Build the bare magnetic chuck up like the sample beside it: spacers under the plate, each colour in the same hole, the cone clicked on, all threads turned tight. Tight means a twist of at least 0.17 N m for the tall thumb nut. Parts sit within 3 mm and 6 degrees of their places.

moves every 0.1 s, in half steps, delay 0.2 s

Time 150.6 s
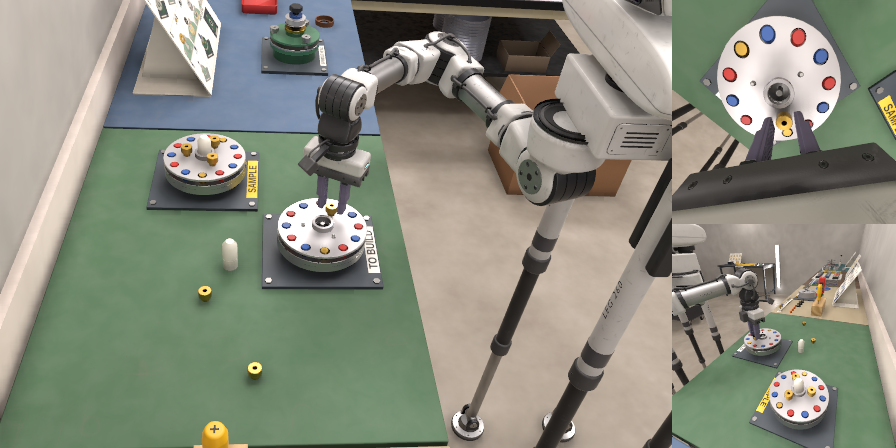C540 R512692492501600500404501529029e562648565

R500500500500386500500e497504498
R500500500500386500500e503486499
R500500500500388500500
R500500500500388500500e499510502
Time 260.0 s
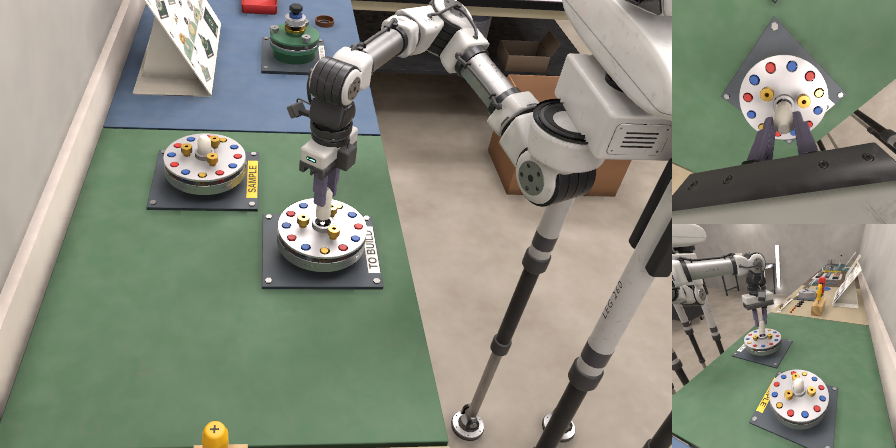C540 R508681484501600501552499586026e559628557

R500504500
hold
hold
hold
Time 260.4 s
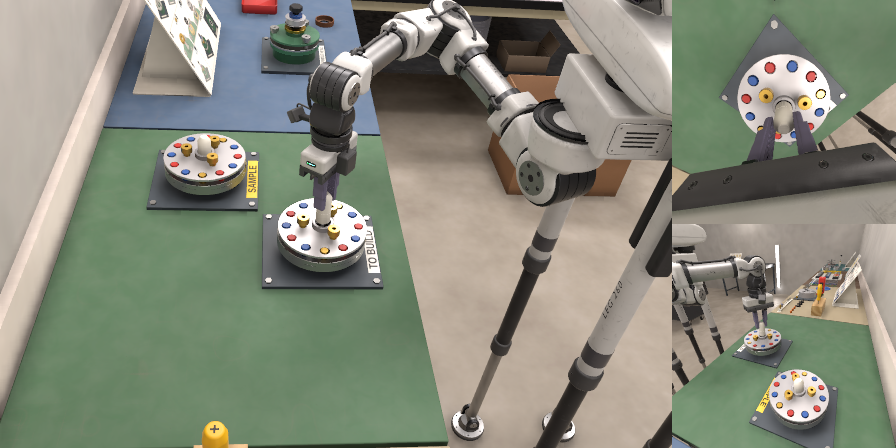C540 R508683484501600501552499586026e559629558

hold
R500502500
R502506501
R502510501
R500512500
R500512500
R500512500
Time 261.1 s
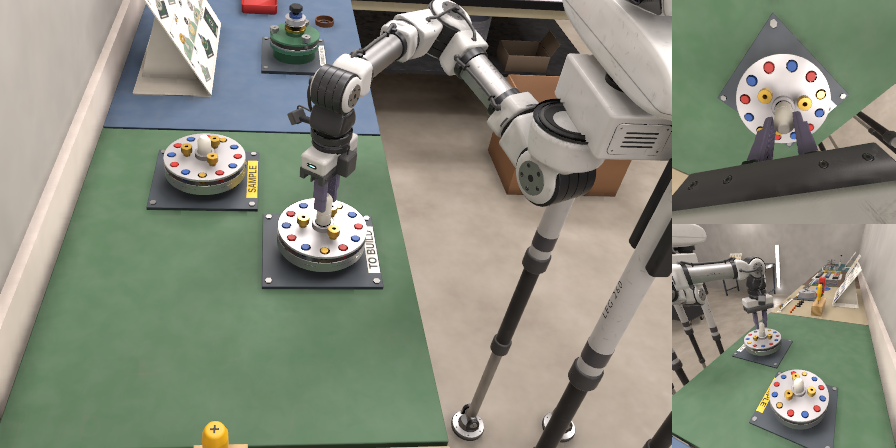C540 R508684484501600501552499586026e559630558

R500512500e502498501
R500512500
R500512500
R500512500
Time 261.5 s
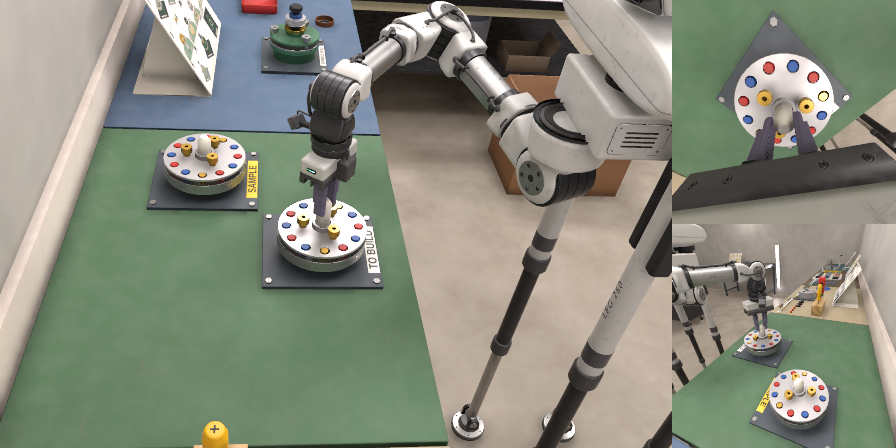C540 R508687484501600500552499586026e559630558

R502512501
R502510501
R500510500
hold
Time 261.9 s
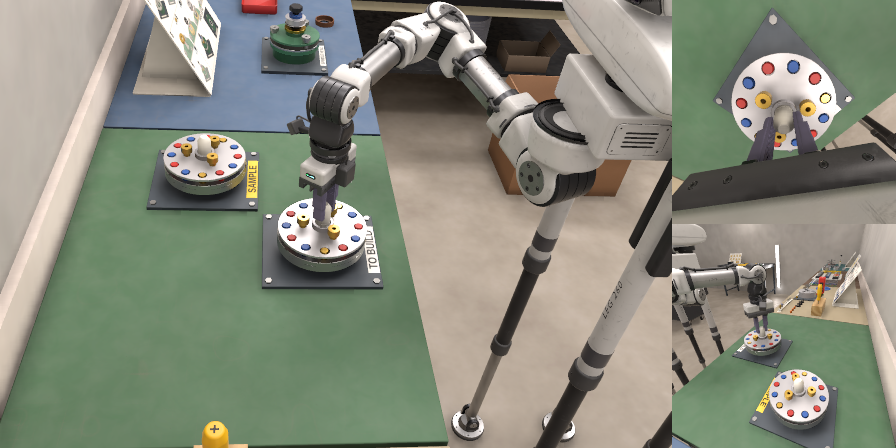C540 R508689484501600500552499586026e559631558

hold
R500500500
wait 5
R502506501
R502514501
R500518500
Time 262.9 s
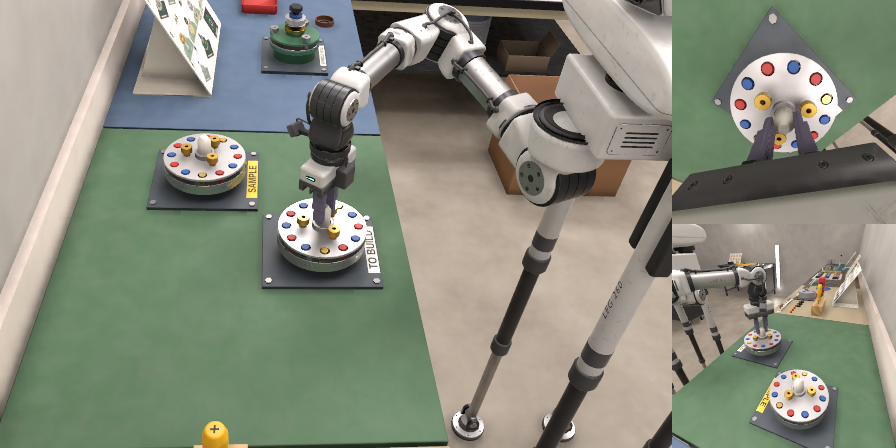C540 R508690484501600501552499586026e558632558

R500522500
hold
hold
R502514501
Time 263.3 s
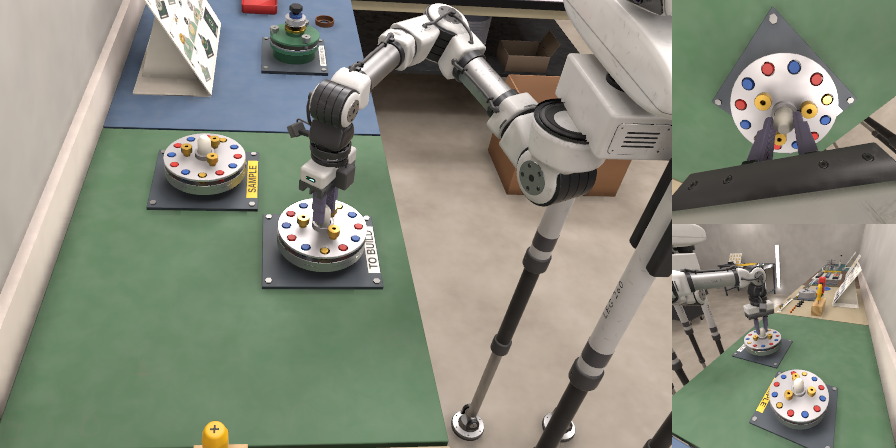C540 R508690484500600501552499586026e558632558

R502508501
R502502501
R502498501
hold
hold
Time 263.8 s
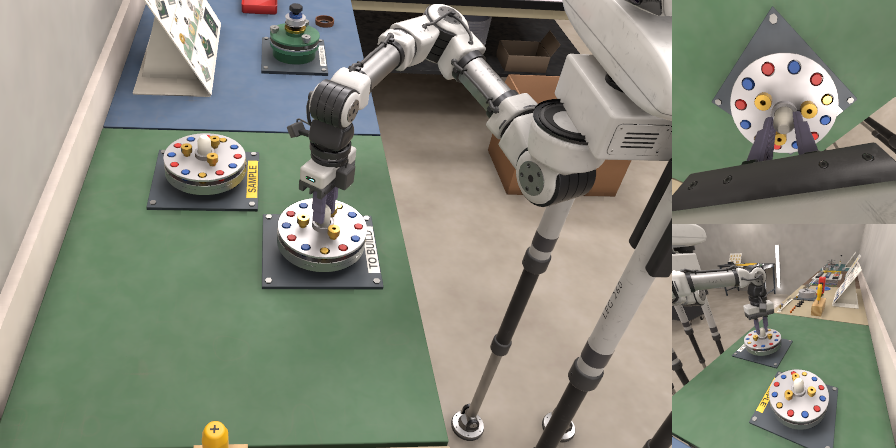C540 R508690484500600500552499586026e558632559

R502488501
R502480501
R502468501
R502458501
R500474500
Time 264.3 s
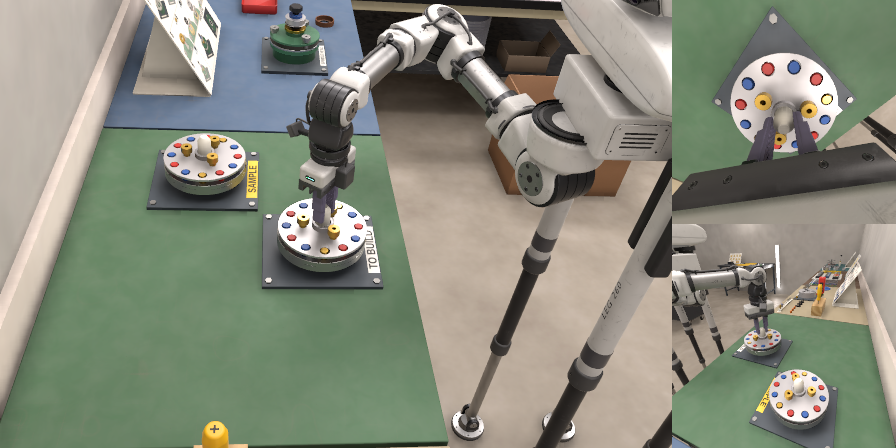C540 R508689484501600500552499586026e558632559

R500484500
R500490500
R502494501
hold
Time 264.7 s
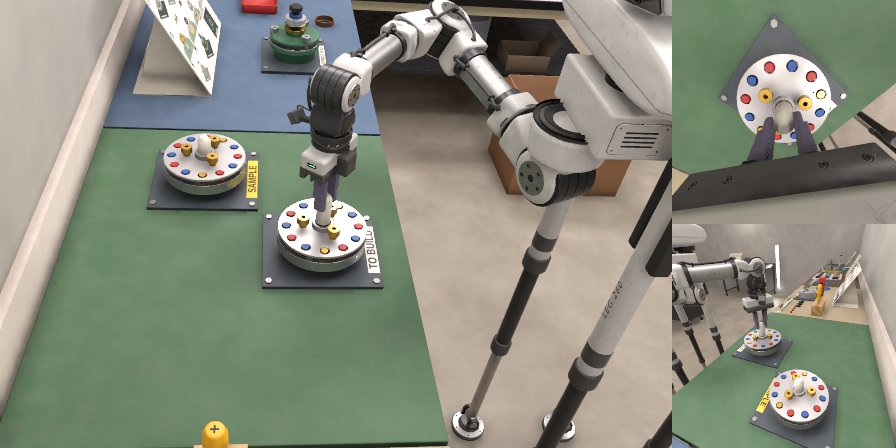C540 R508683484501600501552499586026e559630558

R500500500
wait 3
R500504500
R500508500
R500510500
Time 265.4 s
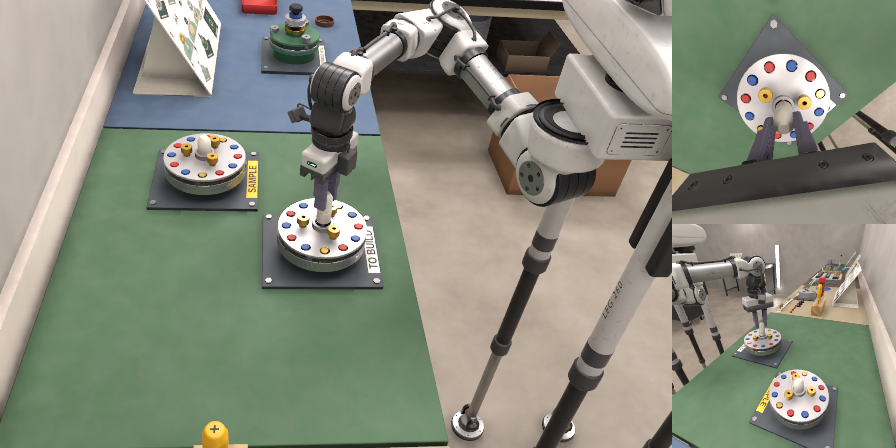C540 R508683484501600501552499586026e559629558

R500510500e502500501
R500512500e502500501
R500512500e500500500
R500512500
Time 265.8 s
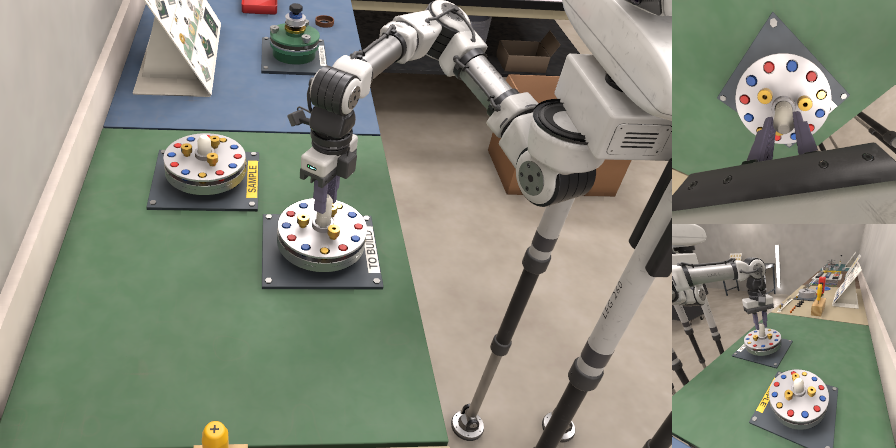C540 R508685484501600501552499586026e559630558

R500512500
R500512500
R500512500
R500512500
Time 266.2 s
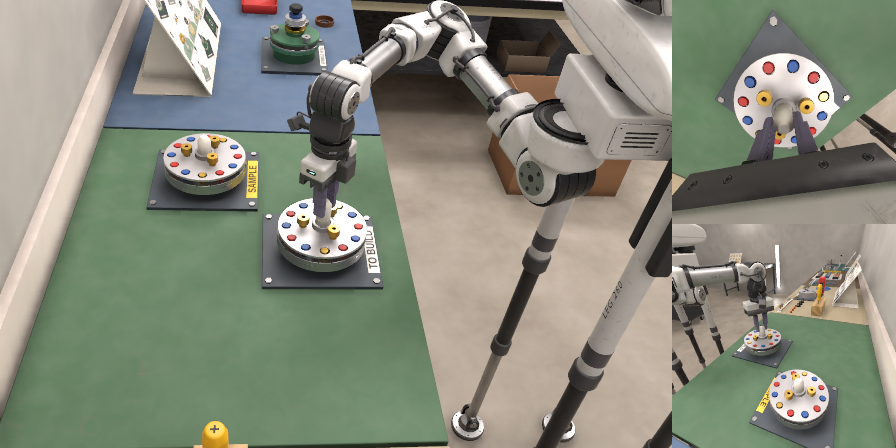C540 R508687484501600501552499586026e559630558

R500512500
R500510500
hold
hold
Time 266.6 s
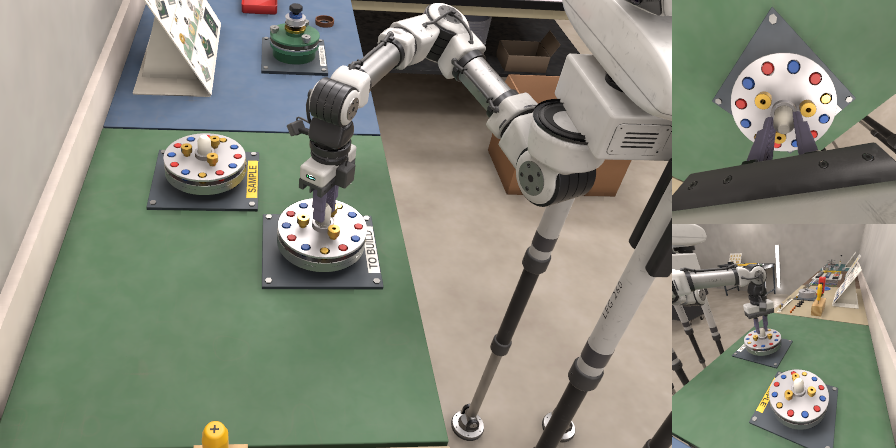C540 R508690484501600501552499586026e558632558

R500510500
R500516500
R500522500
R500528500
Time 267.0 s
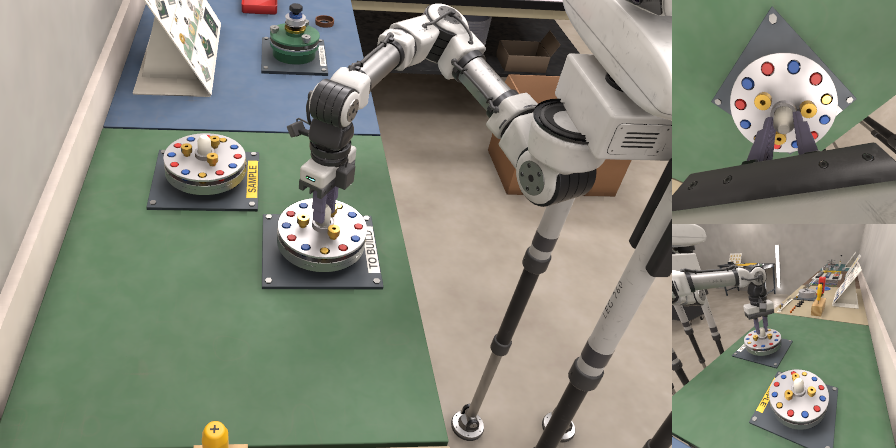C540 R508690484501600501552499586026e558632558

hold
R502524501
R502514501
R502504501
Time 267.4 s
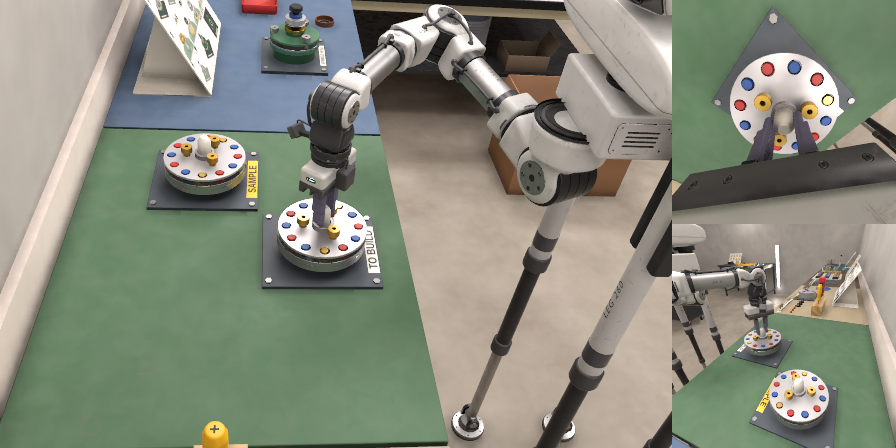C540 R508691484500600501552500586026e558633559

R502498501
R502494501
hold
hold
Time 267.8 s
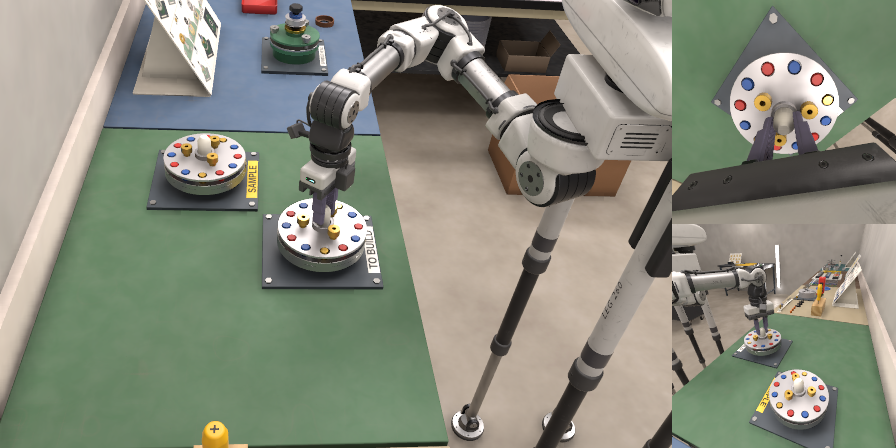C540 R508691484500600500552499586026e558633559

R502496501
R502498501498502499518
hold
R502498501501500498500
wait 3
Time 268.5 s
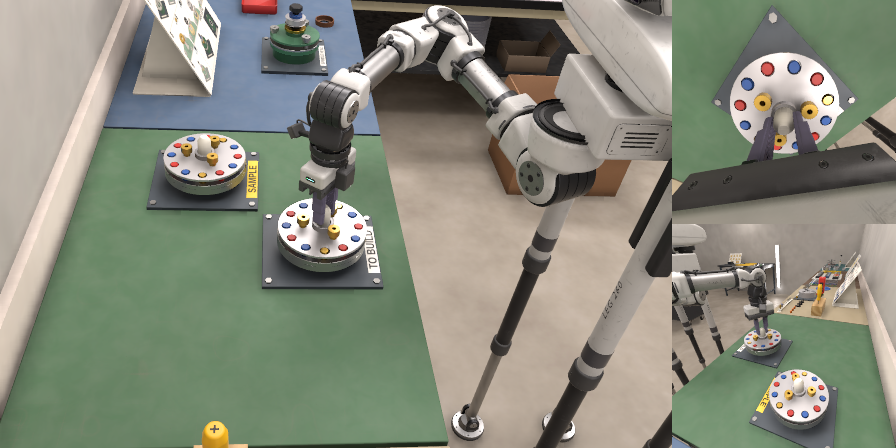C540 R508691484500600500552500585026e558633559

hold
hold
R500488500
R500472500e507480497
R501444498
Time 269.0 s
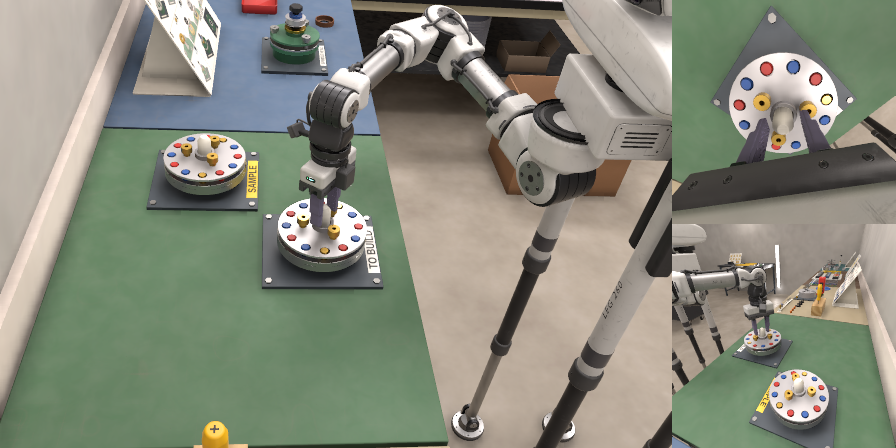C540 R508691484501600501552499585044e558633559

R505424496500500500540
R521414487500500500540
R534416479500500500540e514458490
R537428477500500500540e514460490
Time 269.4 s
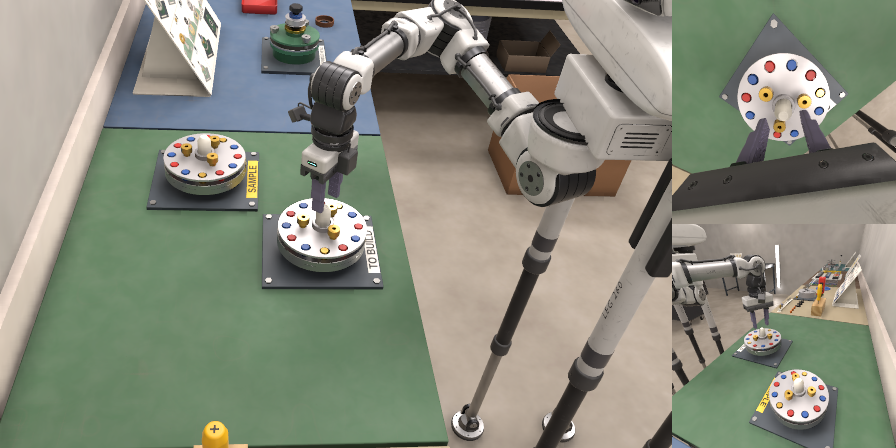C540 R509680484501600501552499585044e559628558

R534444479498500499540e511470491
R523464487498500499540
R513478492500500500538
R508490496
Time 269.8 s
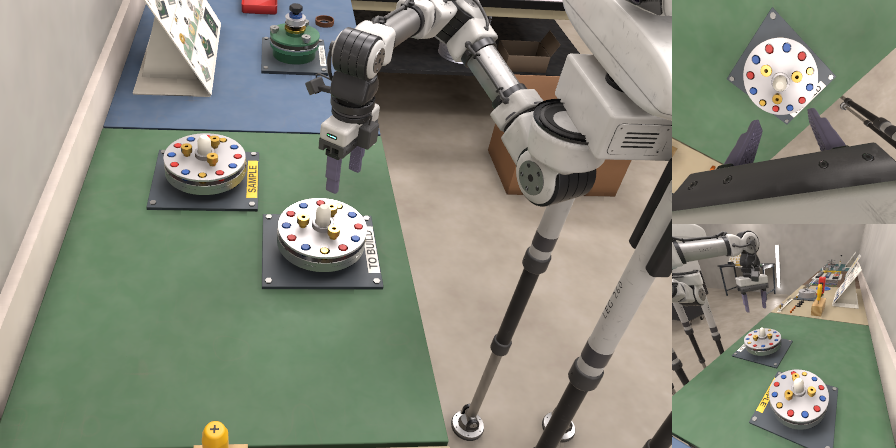C540 R516665480501600500552499585072e562620555

R505494496
hold
hold
hold
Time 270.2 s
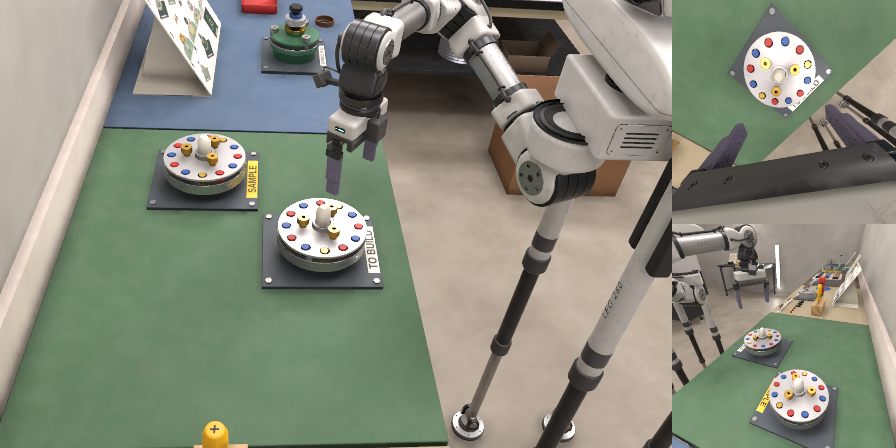C540 R518662478500600500552499585110e563618555

hold
hold
hold
hold
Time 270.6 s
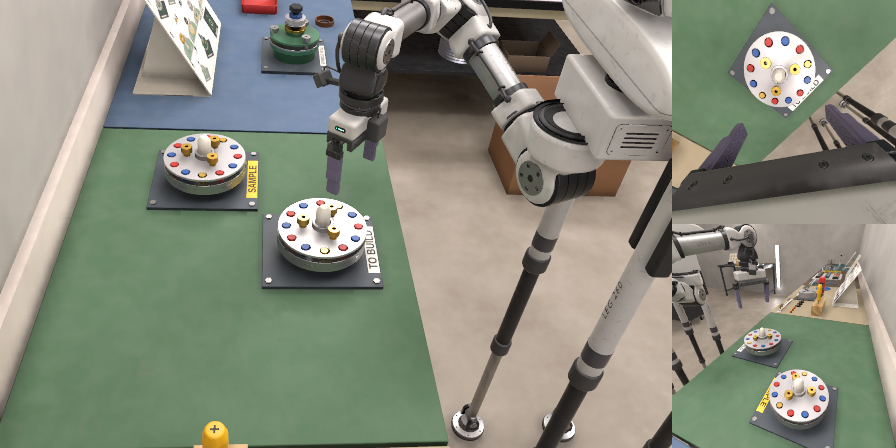C540 R518662478501600500552499585110e563618555

hold
hold
hold
hold
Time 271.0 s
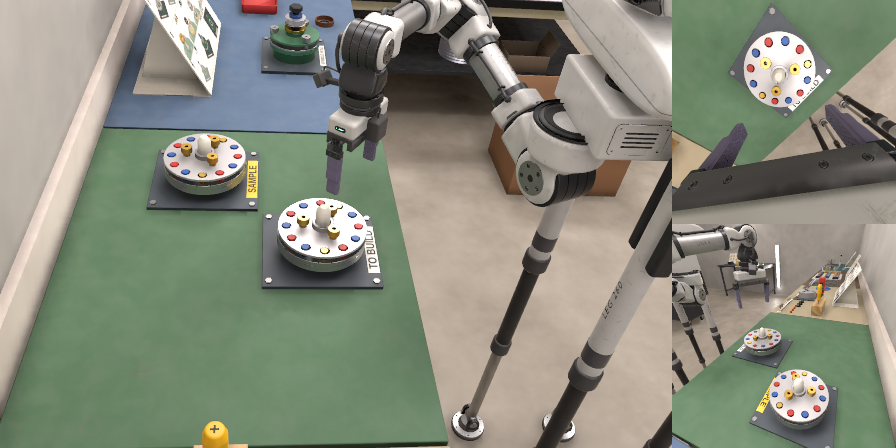C540 R518662478501600500552499585110e563618555

done
